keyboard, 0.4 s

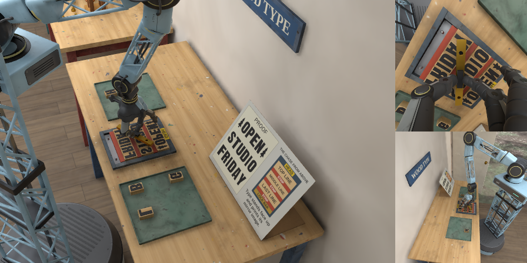R -188 1194 1189, 4 100 8, 54 -9 84, 9, tips 0 -19 176, 30 95 176, 0 13 177, -30 95 176. Base. Camera 2139, 4 71 71, 100 -5 0

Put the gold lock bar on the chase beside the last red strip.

> a76 f3 s30 e27 x9
